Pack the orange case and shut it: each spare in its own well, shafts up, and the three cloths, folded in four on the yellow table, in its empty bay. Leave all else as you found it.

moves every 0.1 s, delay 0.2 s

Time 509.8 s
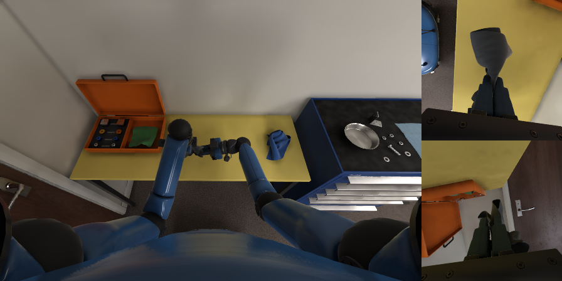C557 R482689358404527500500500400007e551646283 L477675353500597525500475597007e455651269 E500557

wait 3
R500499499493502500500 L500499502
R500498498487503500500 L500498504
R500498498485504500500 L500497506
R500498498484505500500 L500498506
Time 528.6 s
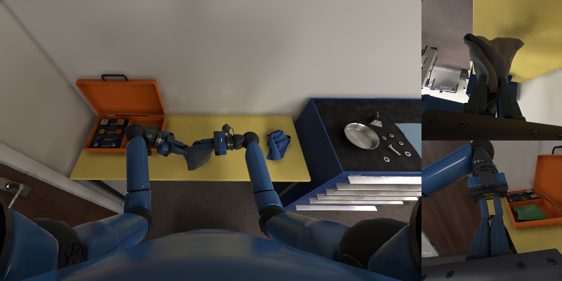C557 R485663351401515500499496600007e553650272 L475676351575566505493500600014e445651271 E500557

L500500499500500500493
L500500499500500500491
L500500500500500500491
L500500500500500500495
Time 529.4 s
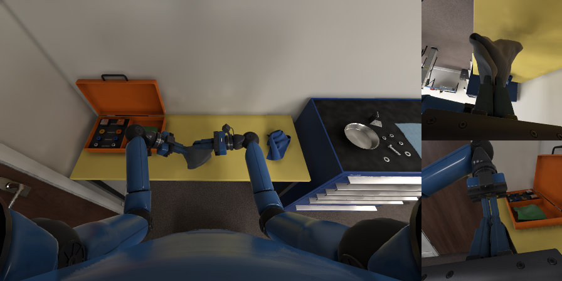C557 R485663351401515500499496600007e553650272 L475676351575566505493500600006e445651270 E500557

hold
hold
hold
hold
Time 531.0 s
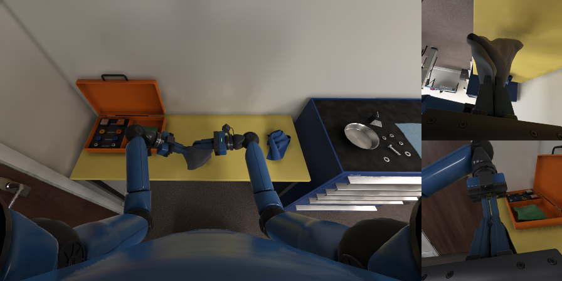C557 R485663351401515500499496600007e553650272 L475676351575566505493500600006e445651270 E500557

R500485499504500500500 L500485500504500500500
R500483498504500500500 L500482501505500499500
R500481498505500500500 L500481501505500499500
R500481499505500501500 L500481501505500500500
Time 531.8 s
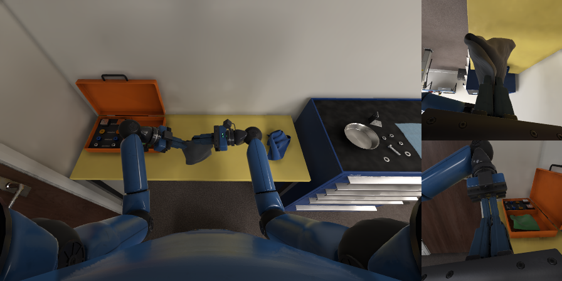C557 R485651350401515502499484599007e554651271 L474664351575565513493489599006e445651270 E500557

R500486498504500500500 L500486501504500500500
R500490499 L500490500503500500500
R500494500501500501500 L500494500
hold
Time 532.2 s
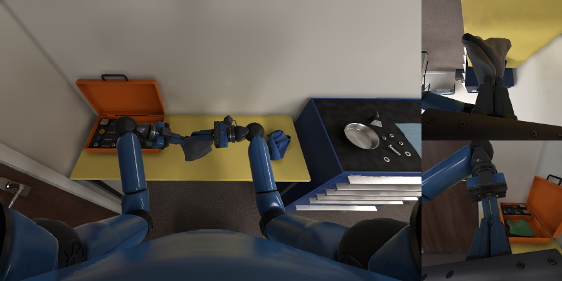C557 R485644350401515503499477597007e553651271 L474656352575564517493482598006e444651270 E500557

hold
hold
hold
hold
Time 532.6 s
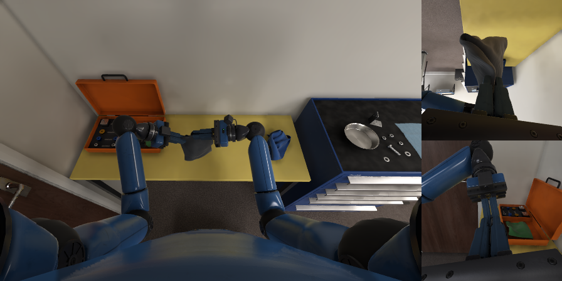C557 R485642350401514503499476597007e553651271 L474655352575564518493481598006e444651270 E500557

R500500500501500500507
hold
R500499500500500499500
hold
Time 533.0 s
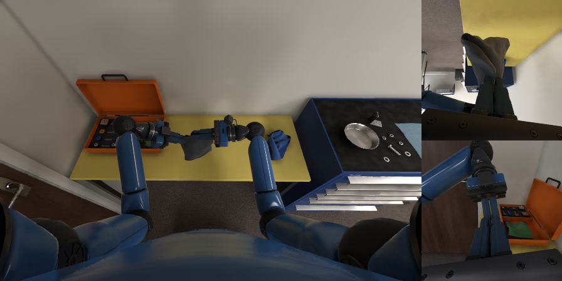C557 R485642350401514503499476597007e554651271 L474655352575564518493481598006e444651270 E500557

R500500499500500500500
hold
R500500500500500500506
hold
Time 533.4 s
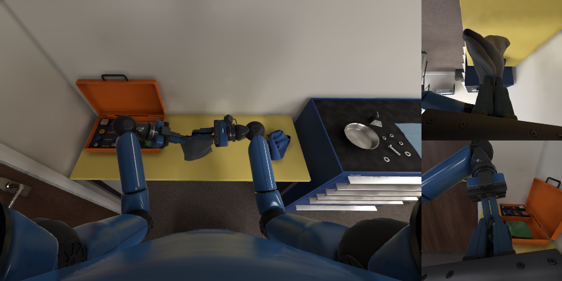C557 R485642350401515503499476597014e553651271 L474655352575564518493481598006e444651270 E500557

R500499500500500500504
hold
hold
hold
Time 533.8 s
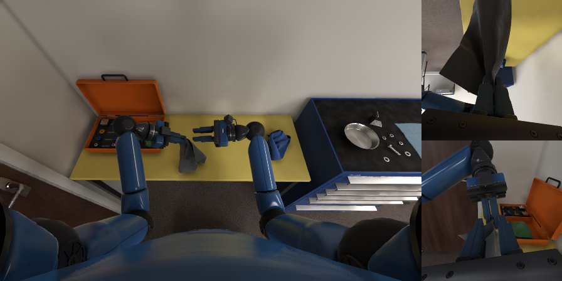C557 R485642350401515503499476597024e553651271 L474655352575564518493481598006e444651270 E500557

hold
hold
hold
hold
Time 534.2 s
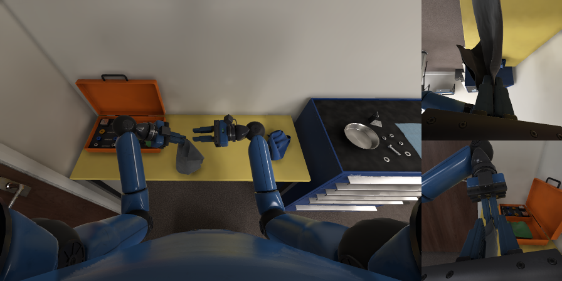C557 R485642350401515503499476597024e553651271 L474655352575564518493481598006e444651270 E500557

hold
hold
hold
hold
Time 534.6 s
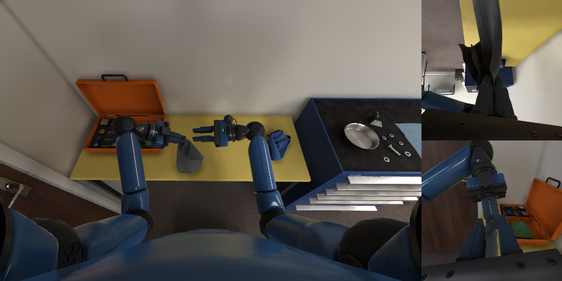C557 R485642350401515503499476597024e553651271 L474655352575564518493481598006e444651270 E500557

hold
hold
hold
hold
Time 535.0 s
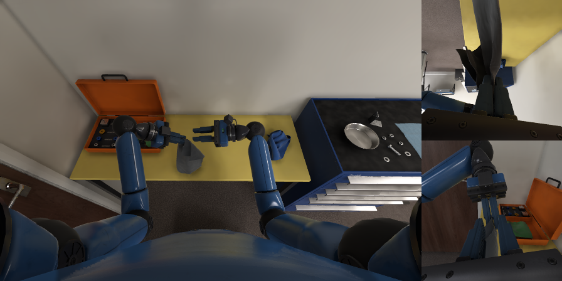C557 R485642350401515503499476597024e553651271 L474655352575564518493481598006e444651270 E500557

hold
hold
hold
hold
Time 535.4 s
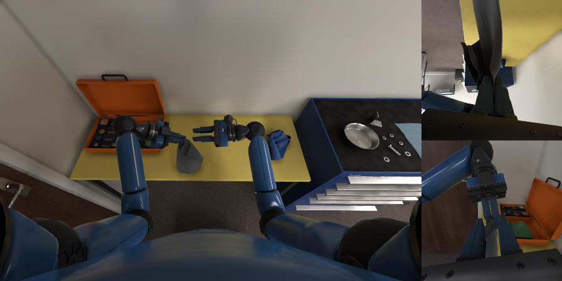C557 R485642350401515503499476597024e553651271 L474655352575564518493481598006e444651270 E500557

hold
hold
hold
hold
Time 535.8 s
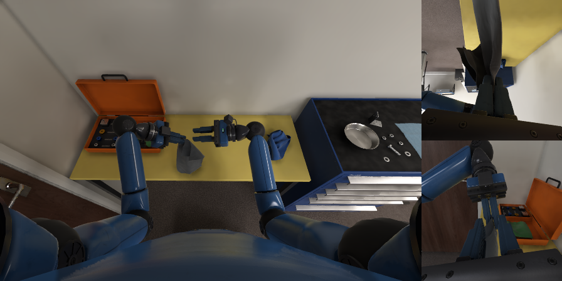C557 R485642350401515503499476597024e553651271 L474655352575564518493481598006e444651270 E500557

hold
hold
hold
hold
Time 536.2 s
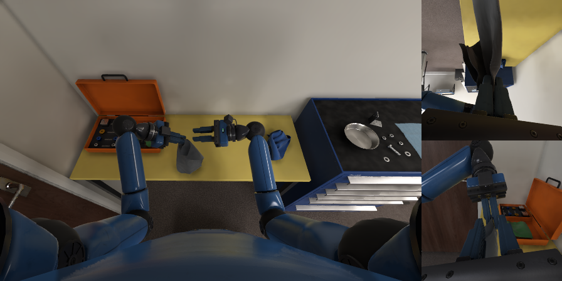C557 R485642350401515503499476597024e553651271 L474655352575564518493481598006e444651270 E500557

hold
hold
R507502500502500499503
R516505500504499498507
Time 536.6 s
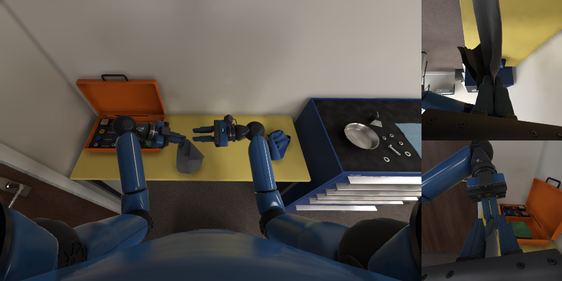C557 R485642350401515503499476597024e553651271 L474655352575564518493481598006e444651270 E500557

R524507500505498496500
R529508500507498495508
R531509500508498495500
R530510500508498495505
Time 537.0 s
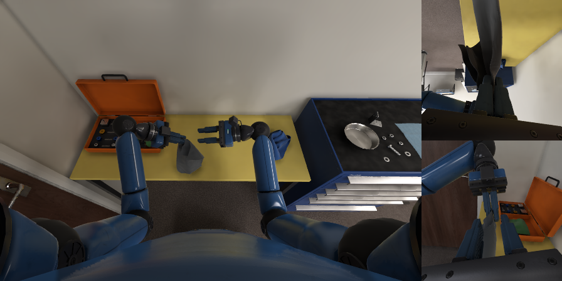C557 R492644350402518502497471596031e555651271 L474655352575564518493481598006e444651270 E500557

R527510501508497495500
R524511501510497495500
R521513501513496495500
R517514501515494495504
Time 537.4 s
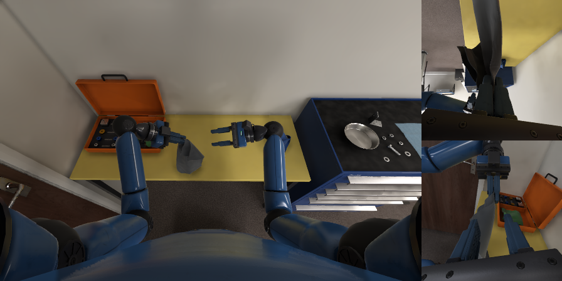C557 R505648350403525502491460591041e558651271 L474655352575564518493481598006e444651270 E500557

R514513502515494496500
R514514502515494496503
R514514502516494495500
R513513501516494495500
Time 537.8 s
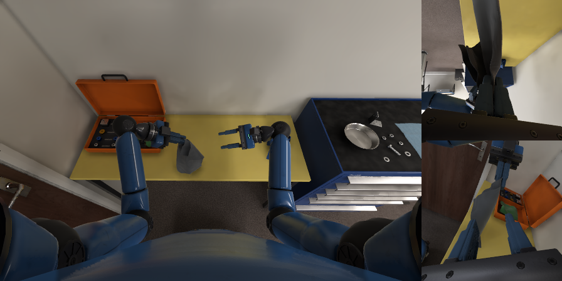C557 R513654351405531501481442579045e559650272 L474655352575564518493481598006e444651270 E500557

R513513502516494496500
R513514502516494496505 L501499500500499499500
R513514502516494495500 L503497501498495499500
R514514502516494495500 L506494501497490498500
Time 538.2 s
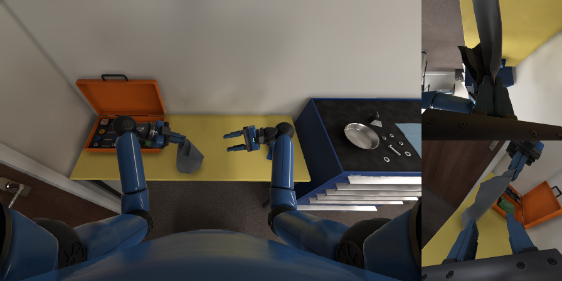C557 R519661352407537500471426560048e561650273 L474655352575564518493481598006e444651270 E500557

R514514502516494496500 L508493501496488498500
R514514502516494496504 L508493501495488498500
R514513502516494495500 L507493501495487498500
R513514502516494495500 L507493501496487498500
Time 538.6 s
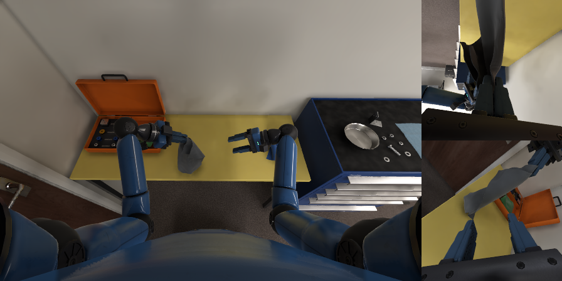C557 R525667353410543502461416537053e562650274 L477653353573563525480485597006e445651267 E500557

R512513502515494496500 L508493501496488498500
R512513503515494496504 L508494502495487497500
R510512503515493496500 L508495502495487497500
R508512502515491496500 L509495501496488498500
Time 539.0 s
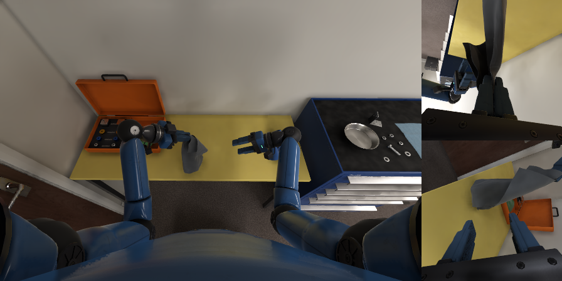C557 R531673354412548504453413512057e563650274 L480650353570563534461493592006e447652264 E500557

R507511502515490496500 L510496501497488499500
R506510503514490497504 L511497502499488500500
R505510503514491497500 L512498503500488500500
R504510502514491496500 L512498502500488500500
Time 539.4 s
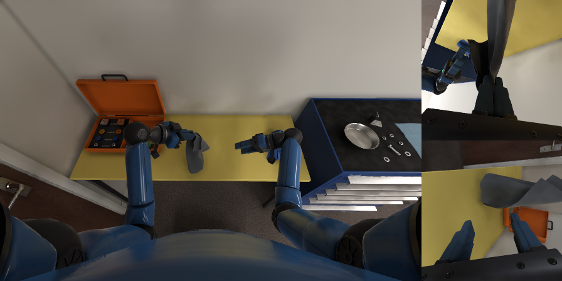C557 R534678355414551505449415488061e564649275 L484648354565564542446500584006e448653261 E500557

R504510502514490496500 L512498502500488500500
R505510503514490497503 L513499502500488500500
R505510503514490497500 L513500502500488500500
R505510503514490496500 L513500503500488500500
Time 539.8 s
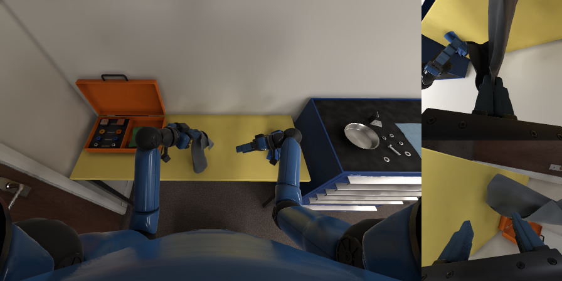C557 R537683356416555504449424459065e564649277 L489647355555564554430500571006e450653257 E500557

R505510503514491496500 L513500503500488500500
R505510503514491497504 L513499502499488500500
R505510503514490497500 L513499501499488500500
R505510503514490497500 L514500502500489500500
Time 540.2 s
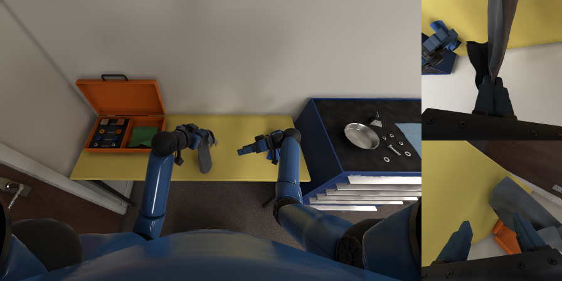C557 R539688358419558503453438437068e565648279 L495647357543564563418500557006e451653255 E500557

R505510503514490496500 L514500502500489500500
R505510503515490496504 L513499502500488500500
R505510503515491497500 L512500502499488500500
R505510503514491497500 L513500501499488500500
